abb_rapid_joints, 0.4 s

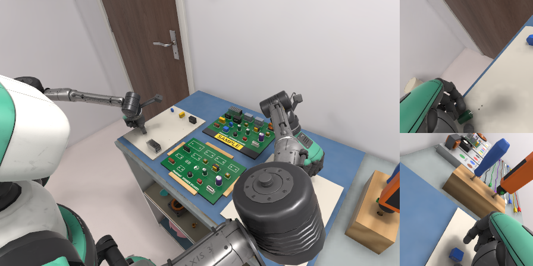R joints 121 23 -116 60 80 -99 122, 670 -269 59, 0 0 -100, 0 -100 0, 21, tips 15 21 124, 15 71 125, 7 44 74, -10 40 66, -21 39 59. L joints 125 66 -117 119 61 -99 125, 500 343 17, 0 0 -100, -29 -96 0, 13, tips 17 -27 106, 18 -67 107, 6 -44 74, -10 -40 66, -22 -39 60. Torso joints 127. Base. Camera 219 -349 551, 51 57 -64, 69 -72 -10
T_ROB_R: MoveAbsJ [120.7,23.3,-116.2,60.2,80.3,-99.4,122.2], vmax, fine, tool0;
T_ROB_R: g_MoveTo 21.2;
T_ROB_R: Set_thumb [15.2,21.3,124.3];
T_ROB_R: Set_index [15.4,71.4,125.5];
T_ROB_R: Set_middle [6.7,43.6,74.0];
T_ROB_R: Set_ring [-9.8,39.9,65.9];
T_ROB_R: Set_little [-21.3,39.2,59.4];
T_ROB_L: MoveAbsJ [125.2,66.3,-117.0,119.1,61.3,-99.2,125.2], vmax, fine, tool0;
T_ROB_L: g_MoveTo 12.7;
T_ROB_L: Set_thumb [17.3,-27.4,106.5];
T_ROB_L: Set_index [17.9,-66.7,107.2];
T_ROB_L: Set_middle [6.1,-43.6,74.4];
T_ROB_L: Set_ring [-9.6,-40.1,66.4];
T_ROB_L: Set_little [-21.6,-39.3,60.2];
Set_torso [127.1];
Set_base [0.0,0.0,0.0];

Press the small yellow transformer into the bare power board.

T_ROB_R: MoveAbsJ [120.8,23.2,-116.2,60.1,80.3,-99.5,122.1], vmax, fine, tool0;
T_ROB_R: g_MoveTo 21.3;
T_ROB_R: Set_thumb [15.2,21.6,124.3];
T_ROB_R: Set_index [15.2,71.3,125.5];
T_ROB_R: Set_middle [6.7,43.6,74.1];
T_ROB_R: Set_ring [-9.9,40.2,65.4];
T_ROB_R: Set_little [-20.7,39.3,59.0];
T_ROB_L: MoveAbsJ [125.1,66.3,-117.1,119.1,61.3,-99.0,125.2], vmax, fine, tool0;
T_ROB_L: g_MoveTo 7.3;
T_ROB_L: Set_thumb [17.3,-32.4,106.5];
T_ROB_L: Set_index [17.9,-62.7,108.2];
T_ROB_L: Set_middle [6.0,-43.6,74.5];
T_ROB_L: Set_little [-21.4,-39.3,60.2];
Set_base [0.1,0.0,0.0];
